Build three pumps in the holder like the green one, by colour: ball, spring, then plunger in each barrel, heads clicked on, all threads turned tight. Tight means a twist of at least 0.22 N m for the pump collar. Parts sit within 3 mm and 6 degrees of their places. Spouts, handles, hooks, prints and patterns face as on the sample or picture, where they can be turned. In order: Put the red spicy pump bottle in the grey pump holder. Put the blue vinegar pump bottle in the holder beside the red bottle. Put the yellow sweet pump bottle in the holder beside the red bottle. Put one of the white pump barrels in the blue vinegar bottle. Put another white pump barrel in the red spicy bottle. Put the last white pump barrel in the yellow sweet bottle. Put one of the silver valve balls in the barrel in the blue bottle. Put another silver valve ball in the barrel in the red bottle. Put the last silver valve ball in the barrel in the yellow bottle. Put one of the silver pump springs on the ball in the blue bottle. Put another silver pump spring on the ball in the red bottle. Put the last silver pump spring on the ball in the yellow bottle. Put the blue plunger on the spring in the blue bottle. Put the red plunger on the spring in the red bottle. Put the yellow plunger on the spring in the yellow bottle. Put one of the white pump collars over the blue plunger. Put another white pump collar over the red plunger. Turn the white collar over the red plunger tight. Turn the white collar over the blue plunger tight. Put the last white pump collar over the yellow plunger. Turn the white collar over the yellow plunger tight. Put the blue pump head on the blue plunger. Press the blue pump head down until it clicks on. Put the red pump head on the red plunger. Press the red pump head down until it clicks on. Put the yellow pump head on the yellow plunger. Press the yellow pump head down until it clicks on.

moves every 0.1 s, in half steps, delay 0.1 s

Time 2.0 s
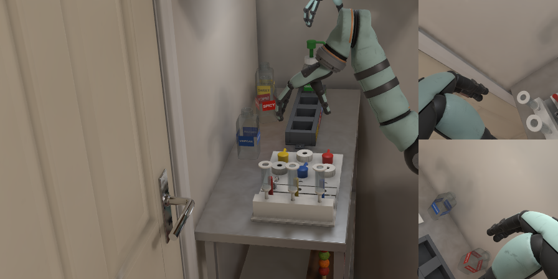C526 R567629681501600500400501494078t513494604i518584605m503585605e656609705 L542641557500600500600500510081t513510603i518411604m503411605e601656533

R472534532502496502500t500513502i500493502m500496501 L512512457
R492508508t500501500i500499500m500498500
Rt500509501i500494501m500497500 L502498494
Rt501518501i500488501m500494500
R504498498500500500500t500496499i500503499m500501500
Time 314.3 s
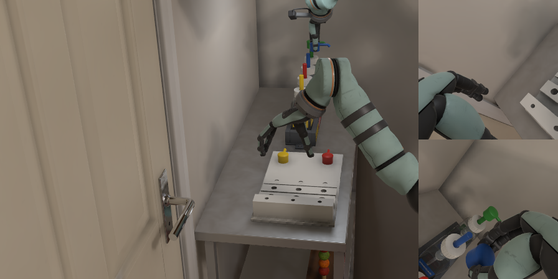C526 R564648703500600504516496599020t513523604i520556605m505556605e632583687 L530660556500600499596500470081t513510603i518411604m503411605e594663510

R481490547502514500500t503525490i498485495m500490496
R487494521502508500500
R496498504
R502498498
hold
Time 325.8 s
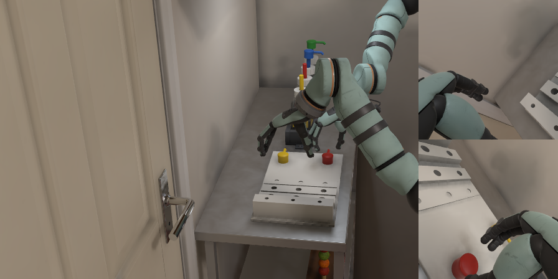C526 R563696624496600500400496496042t512512604i520566605m505567605e624616679 L530660555500600499596500470081t513510603i518411604m503411605e594663511

R504536502e501528490
R504520500e500518494
Re500506498
hold
Rt500504500i500497500m500497500
Rt500509500i500492500m500491500
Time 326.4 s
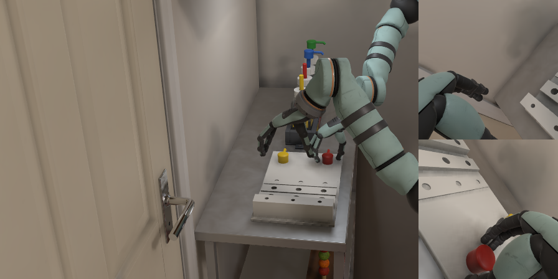C526 R563701624496600500400496496042t512512604i520566605m505567605e624620678 L530660555500600499596500470081t513510603i518411604m503411605e594663511

Rt500512500i500488500m500488500
Rt500511500i500489500m500488500
Rt501502500i500499500m500498499
Rt502511497i499497498m500496497
Rt503521493i498492497m500492496
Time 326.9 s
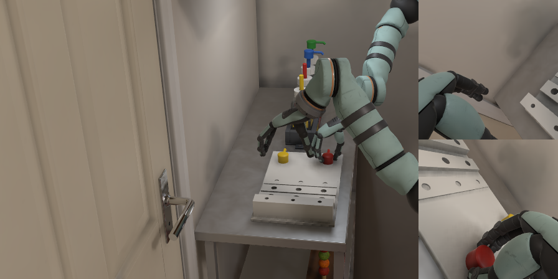C526 R563701624496600500400496496024t513521605i520557605m505557605e624620678 L530660555500600499596500470081t513510603i518411604m503411605e594663511

Rt502524491i498489497m499489496
Rt502524491i498487496m499487495
hold
hold
hold
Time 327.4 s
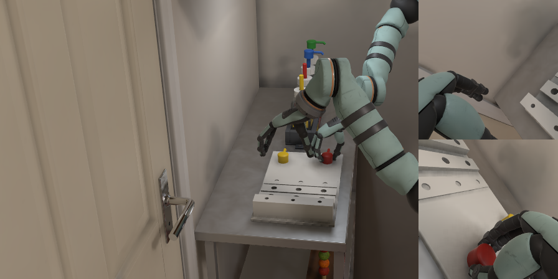C526 R563701624496600500400496496020t513524604i520556605m505556605e624620678 L530660555500600499596500470081t513510603i518411604m503411605e594663511

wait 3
R502496502
hold
Rt501523491
hold
hold
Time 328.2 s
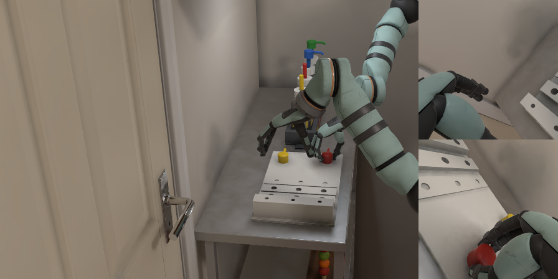C526 R563701624496600500400496496020t513524604i520556605m505556605e624619678 L530660555500600499596500470081t513510603i518411604m503411605e594663511

R512474507500508500500
R519450513500516500500
R523442527500524500500
R524440543500532500500e516460531
R519442551500536500500
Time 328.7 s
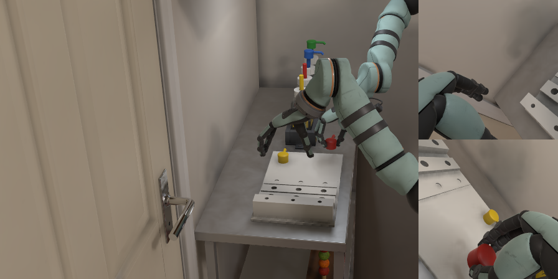C526 R567688632495600501402495517020t512524604i520556605m505556605e627613684 L530660555500600499596500470081t513510603i518411604m503411605e594663510

R511448551500538500500
R505452550500538500500
R505456550500536500500
R503456550500536500500
R501458548502538498500
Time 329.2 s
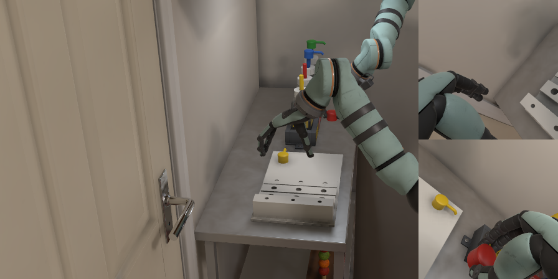C526 R568676646496600502414495551020t512524604i520556605m505556605e631604689 L530660556500600499596500470081t513510603i518411604m503411605e594663511

R501460548502538498500t501523491e500466500
R499460548500536500500e502466500
R497460548500536500500
R495462550500536500500
R495462550500536500500
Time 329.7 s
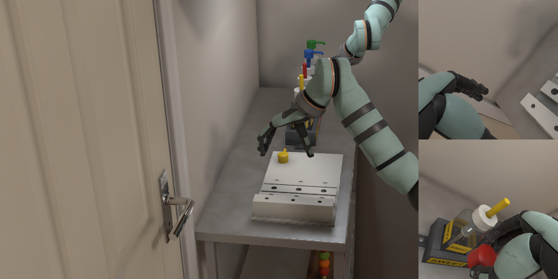C526 R567667659497600503434496575020t511524604i520556605m505556605e632596690 L530660555500600499596500470081t513510603i518411604m503411605e595662510

R495462550502538500500
R493460550502538500500
R491460552500536500500
R489460553500536500500
R487460555500536500500
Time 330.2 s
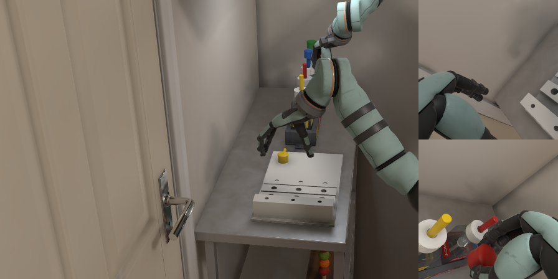C526 R564655675498600504468496595020t511524604i520556605m504556605e633589690 L530660556500600499596500470081t513510603i518411604m503411605e595662510

R481460557502536500500
R475460559502536500500
R469468546500530500500
R466476530500522500500
R479486515502512500500
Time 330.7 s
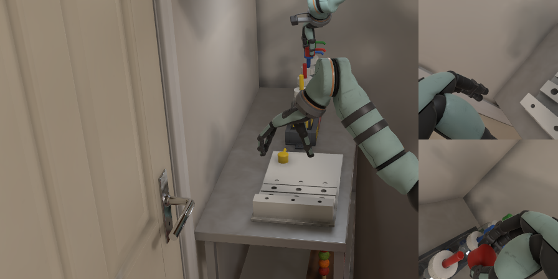C526 R557648687500600503495497600020t511524604i520556605m504556605e628587684 L530660556500600499596500470081t513510603i518411604m503411605e595662510

hold
hold
hold
hold
hold
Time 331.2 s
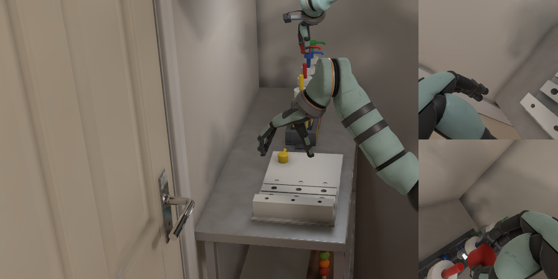C526 R556647687500600504496496600020t511524604i520556605m504556605e627587683 L531660556500600499596500470081t513510603i518411604m503411605e595662510

R498518498
R498538498
R500538498
R502532500
R504526500
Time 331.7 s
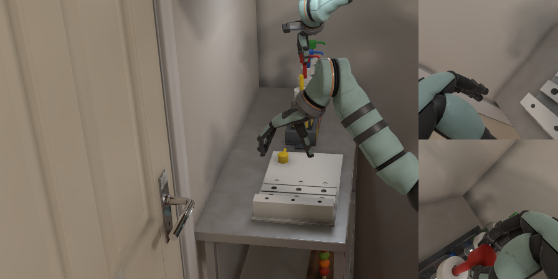C526 R555657687500600505496495600020t511524604i520556605m504556605e626592683 L530660556500600499596500470081t513510603i518411604m503411605e595662510

R504520498
R504516498
hold
R502508502
hold
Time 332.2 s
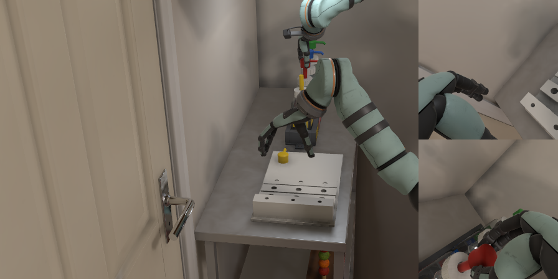C526 R555658687499600505496495600019t511524604i520555604m504556605e625593682 L531660555500600499596500470081t513510603i518411604m503411605e595662510

hold
R502500500
R502496500t503518494i499491498m500491497
R504496500t501506498i500497499m500497499
R504496500t500499500i500501500m500501500
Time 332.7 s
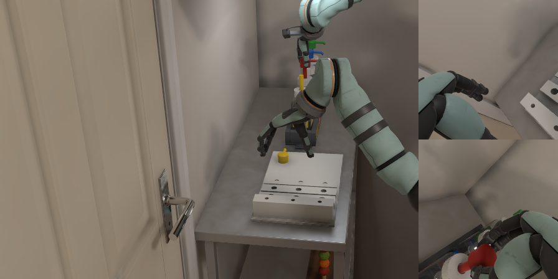C526 R555658687500600505496495600020t511523604i520556605m504557605e625593682 L530660556500600499596500470081t513510603i518411604m503411605e595662510

Rt500499500m500501500
Rt500499500i500502500m500502500
Rt500498500i500502500m500502500
Ri500503500m500502500
hold
Rt501498500i500501500
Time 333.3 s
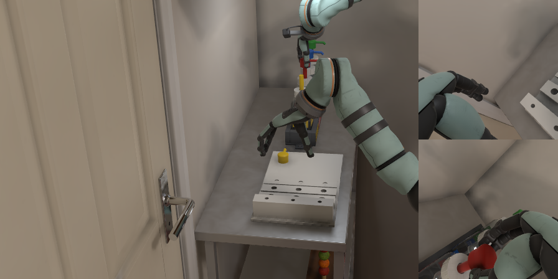C526 R555658687500600505496495600028t510520604i520560605m504560605e625593683 L530660556500600499596500470081t513510603i518411604m503411605e595662510

R502488500m501501500
R504478498t502498500
R504470494t501499501i500501501
R503466490t501499501
R505474480502500500500
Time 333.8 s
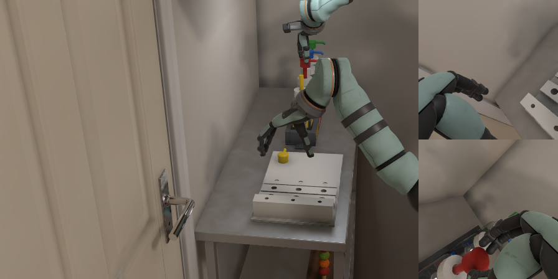C526 R555651685500600505496495600031t512518604i520561606m505561605e626589682 L530660556500600499596500470081t513510603i518411604m503411605e595662510

R506488472504500500500
R505494480504500500500
R502496492
hold
hold
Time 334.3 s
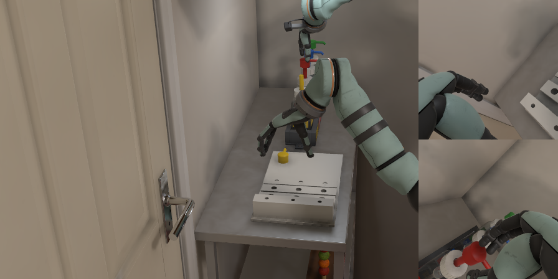C526 R556651682500600507496493600031t512518605i520561606m505561605e625588681 L530660555500600499596500470081t513510603i518411604m503411605e595662510

R504504500
R504508500
R504508500
R504506500
R502504500
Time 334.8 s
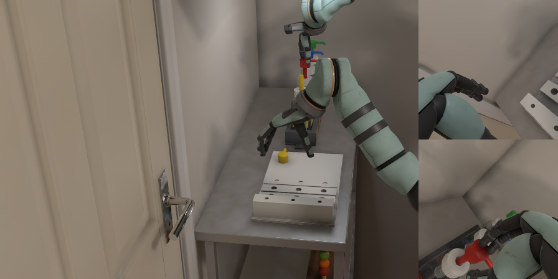C526 R556653682499600507496493600031t512518605i520561606m505561605e625589681 L530660555500600499596500470081t513510603i518411604m503411605e595662510

R502508500
R502512500
R504518500
R504522502m500501501
R502526502
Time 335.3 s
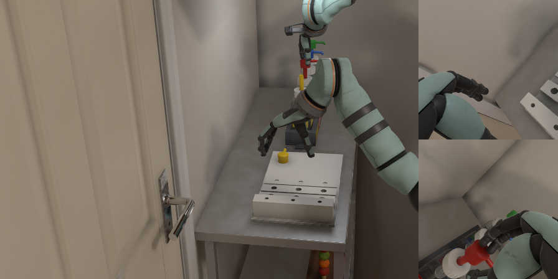C526 R556653682499600509496491600031t512518605i520561605m505561604e624590681 L531660555500600500596500470081t513510603i518411604m503411605e595662510

R502530502i500499500
R502534502m500501502
Rm500501502
hold
R504526502m500502503
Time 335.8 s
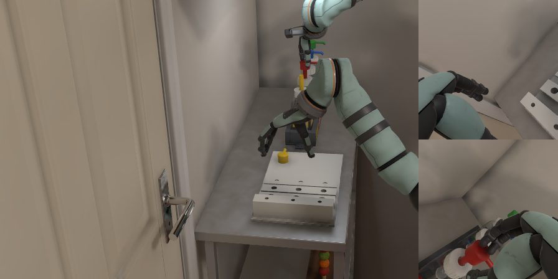C526 R556654682498600510496490599030t512518605i520561605m505560604e624591680 L531660555500600500596500470081t513510603i518411604m503411605e595662510

hold
Rm500503503
hold
R500520502i500501501m500504503
R498516502
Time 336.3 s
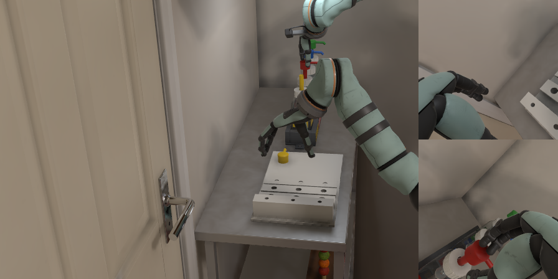C526 R556654682499600509496490599030t512518605i520561605m505560605e624591680 L531660555500600500596500470081t513510603i518411604m503411605e595662510

R496514502m500504503
R498512502m500504503
Rm501504503
R502512500
R506510500m501504503
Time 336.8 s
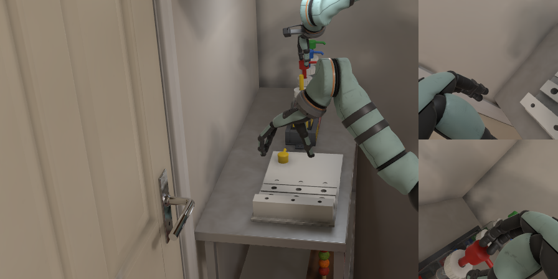C526 R555654682499600509496491600031t512518605i520562606m505561605e624591680 L531660555500600500596500470081t513510603i518411604m503411605e595662511

R510506501m501504503
R508504498
R506500498
R504496500
R504494500
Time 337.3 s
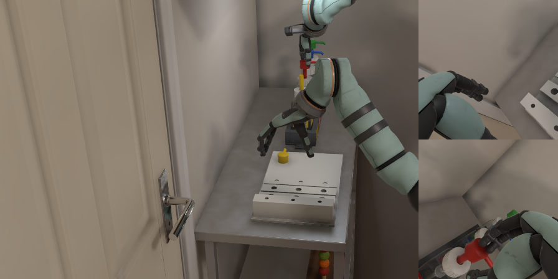C526 R556653682500600508496492600033t512518605i520562606m506564607e625589681 L530660555500600499596500470081t513510603i518411604m503411605e595662510

R508492496m500501500
R516488495t500497500i500502500m500502499
R527482489t500494500i500505500m500503498
R531482488
R520488493m499501499
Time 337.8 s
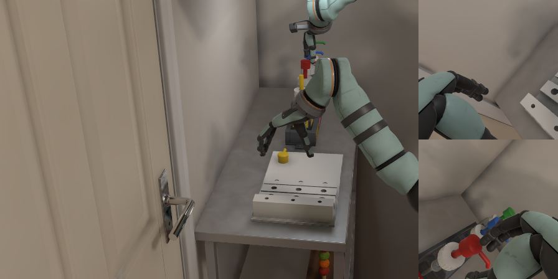C526 R561651680499600507496493600041t512513605i520565606m506567606e627586683 L530660556500600499596500470081t513510603i518411604m503411605e595662510

hold
hold
hold
hold
R511502511496488500500
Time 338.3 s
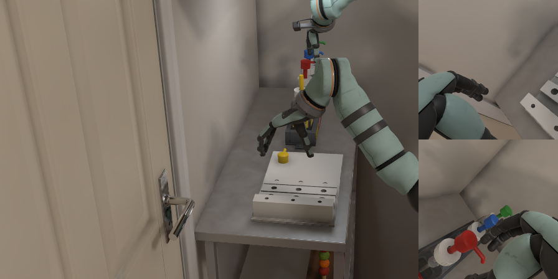C526 R561650680500600507496493600042t512512605i520566606m505567606e627585683 L530660556500600499596500470081t513510603i518411604m503411605e595662510

R521506523492478500500
R521512523490478499500
R519518519492482500500
R511522511496490500500
R504524502498496500500
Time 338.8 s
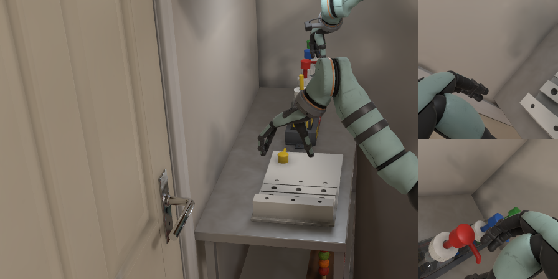C526 R565655685500600500479500598042t512512605i520566606m505567606e635589692 L531660556500600499596500470081t513510603i518411604m503411605e595662510

R502514496
R504502492
R504496492
R504496494
R504498496
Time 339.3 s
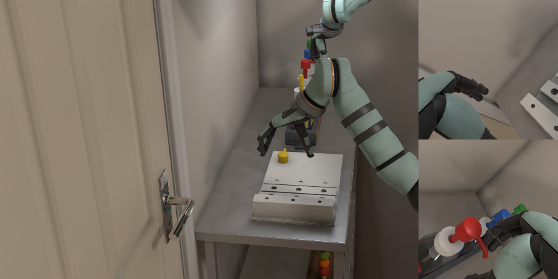C526 R566657683500600500479500598042t512512605i520566606m505567606e635590692 L530660556500600499596500470081t513510603i518411604m503411605e595662510

R504498496
R504496494
R504496494
hold
hold
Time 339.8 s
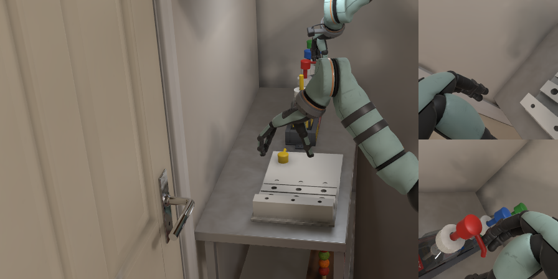C526 R566657682500600500479500598042t512512605i520566606m505567606e635589692 L530660556500600499596500470081t513510603i518411604m503411605e595662510

R502496502
R500494504
R500486504
R502478502
R504476500
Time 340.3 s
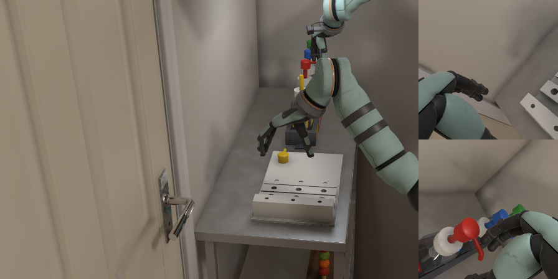C526 R566654683500600500479500598042t512512605i520566606m505567606e635588692 L530660556500600499596500470081t513510603i518411604m503411605e595662510

R502478500
R502480500
R502480500
hold
R502494500
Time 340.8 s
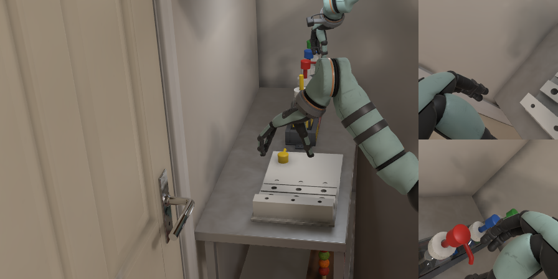C526 R566650683500600500479500598042t512512605i520566606m505567606e636586692 L530660556500600499596500470081t513510603i518411604m503411605e595662510

hold
hold
R497482488500492500500
R489468475500484500500
R480474459500476500500
R471490444502468502500
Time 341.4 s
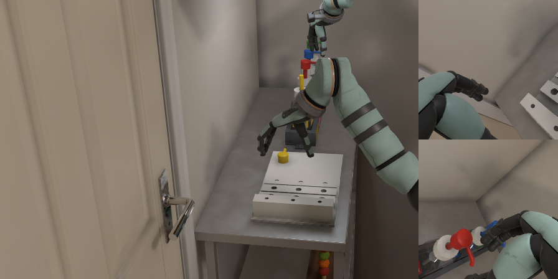C526 R563646678500600500468500595042t512512605i520566606m505567606e635584691 L530660556500600499596500470081t513510603i518411604m503411605e595662510

R467504442502464502500
R469512444500466502500
R473514448500466502500
R475518451500464502500
R477518453500464502500
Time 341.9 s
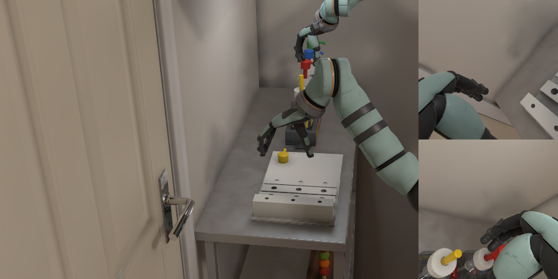C526 R553650662499600501435499576042t512512605i520566606m505567606e629590687 L530660556500600499596500470081t513510603i518411604m503411605e595662510

R479520455500464502500
R478522457500464502500
R478524459500466502500
R478524459500466502500
R478526461500466502500
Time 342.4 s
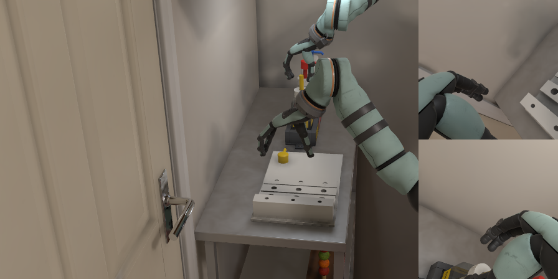C526 R547657651498600501415498553042t512512605i520566606m505567606e626598684 L530660555500600499596500470081t513510603i518411604m503411605e595662510

R480528461500464502500
R482530463500464502500
R482532465500466502500
R482534463500466502500
R482536465500464502500
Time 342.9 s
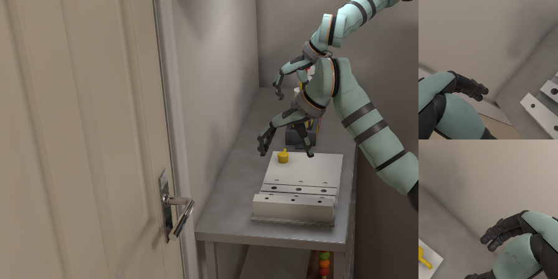C526 R540668639497600500402497518042t512512605i520566606m505567606e623606680 L530660555500600499596500470081t513510603i518411604m503411605e595662510

R482540467500464502500
R484546469500466502500
R486548471500466502500
R487554475500466502500
R491560479500466502500
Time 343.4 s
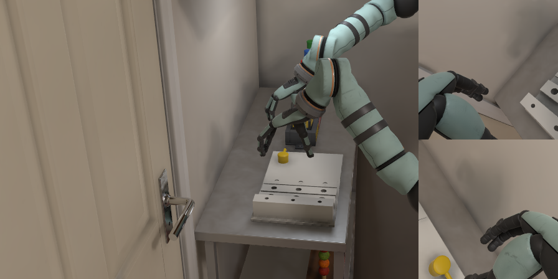C526 R535682631496600499401496485042t512512605i520566606m505567606e620616673 L530660555500600499596500470081t513510603i518411604m503411605e595662510

R495556486500470502500
R498546494500478502500e495526480
R502524498500488502500
hold
R504498500
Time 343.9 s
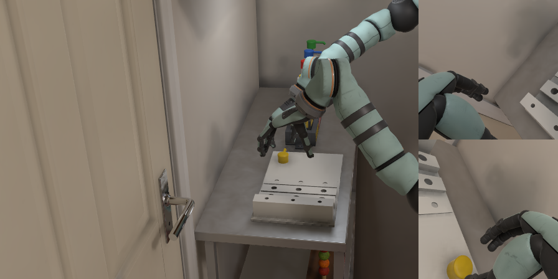C526 R534691630495600499404495471042t512512605i520566606m505567606e619622669 L530660555500600499596500470081t513510603i518411604m503411605e594663510

hold
R504500500
R504520500500498500500
R504542500500496500500
R502544500
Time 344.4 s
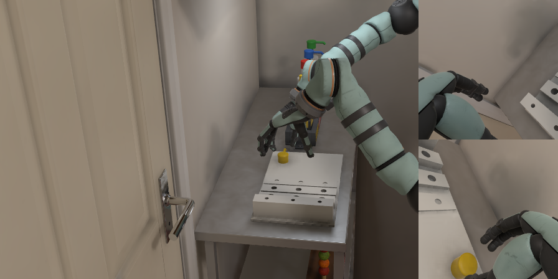C526 R534698630496600499405496470042t512512605i520566606m505567606e620625667 L530660555500600499596500470081t513510603i518411604m503411605e595663510

R504536500
R504518500
hold
hold
Rt500504500i500496500m500496500
Rt500509500i500490500m500491500
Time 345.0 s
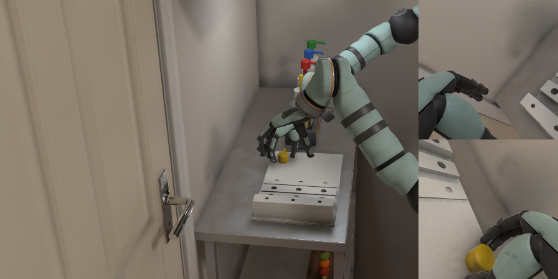C526 R534702629496600499405495469041t512512605i520566606m505566606e620629665 L530660555500600499596500470081t513510603i518411604m503411605e595663510

Rt500513500i500487500m500487500
Rt500512500i500493500m500491500
Rt500504500i500494499m500493499
Rt501505498i499494498m500497498
Rt502516495i498490497m500493496
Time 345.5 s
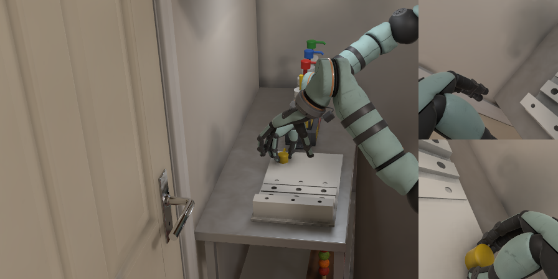C526 R534701630496600499405495470022t512520605i520555606m505555606e620629665 L530660555500600499596500470081t513510603i518411604m503411605e595663510

Rt503526490i498487496m500489495
Rt503528489i498486495m500489495
Ri498484495m500488496
Rm499488495
Rt504525490
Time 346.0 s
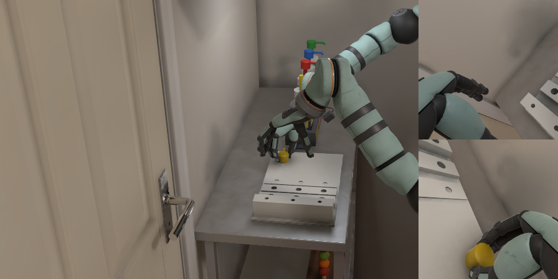C526 R534702630496600499405495470019t512523604i521555606m506554605e620629665 L530660555500600499596500470081t513510603i518411604m503411605e595663510

hold
R504492500500502500500
R504472502500508500500
R506450504500516500500
R510440509500526500500
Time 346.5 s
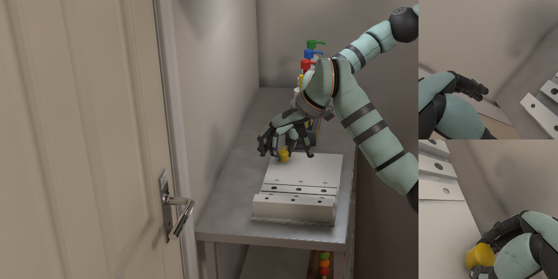C526 R534698630496600499404495474019t512523604i521555606m504554605e620626668 L530660555500600499596500470081t513510603i518411604m503411605e595663510

R509436515500532500500
R511440519500536500500
R513446521500536500500e501468518
R513452523500536500500
R513454523500536500500t505525490i496483493
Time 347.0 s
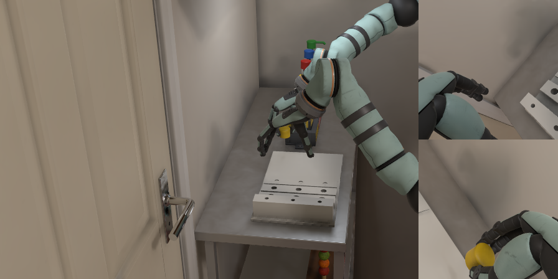C526 R536682635495600500400495505019t512523604i521555606m504554605e621617674 L530660555500600499596500470081t513510603i518411604m503411605e594663510

R515456523500536500500
R515456525500538500500
R515458525500538498500
R515460525500536498500
R515460527500536500500t503526490i498483494m501490496
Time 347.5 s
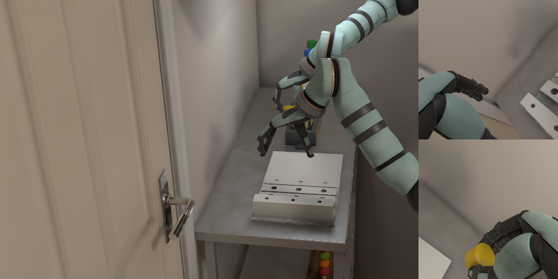C526 R540670642496600502410495543019t513523604i520555605m504553605e621611677 L530660555500600499596500470081t513510603i518411604m503411605e594663510

R515460527500536500500
R514460529500536500500e496470498
R516462529500536500500
R516462529500536500500
R518462531500536498500
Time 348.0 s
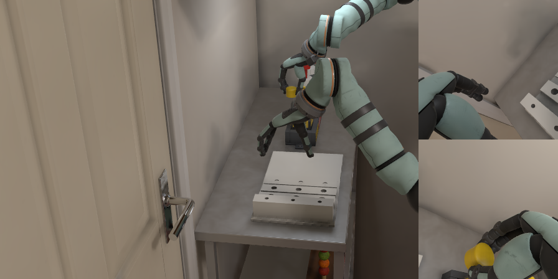C526 R544660650496600503430495571019t513523604i520555605m506554605e621603677 L530660555500600499596500470081t513510603i518411604m503411605e595663510

R518460533500536498500
R518460535500536500500
R520462539502536500500
R522462541502536500500
R522470539500532498500
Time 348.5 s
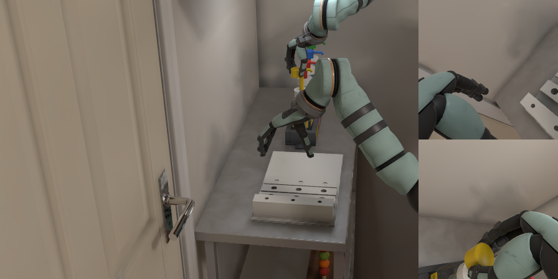C526 R548651659497600504456495590019t513523604i520555605m506554605e622595678 L530660555500600499596500470081t513510603i518411604m503411605e595663510

R520482535500526498500
R513490523500514500500
R506496508500504500500
R502498500
hold
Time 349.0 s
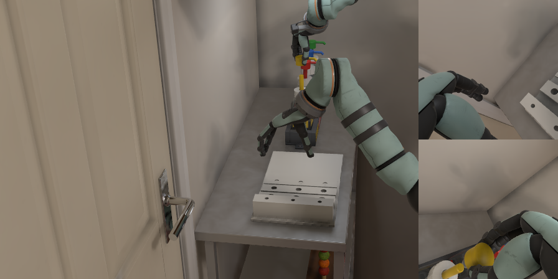C526 R551648666499600504471496595019t513523604i520555605m506554605e623593679 L530660556500600499596500470081t513510603i518411604m503411605e595663510

hold
hold
R506516500
R506534498
R504536498
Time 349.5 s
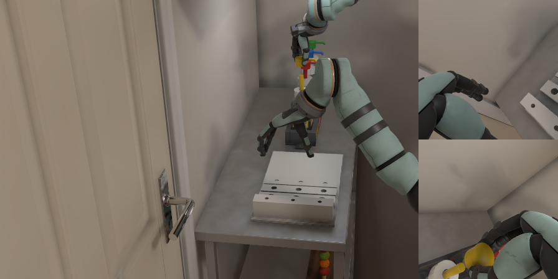C526 R551652665499600504470496595019t513523604i520555605m506554605e622595679 L530660555500600499596500470081t513510603i518411604m503411605e595663510

R504532500
R504526502
R504520502
R504516500
hold
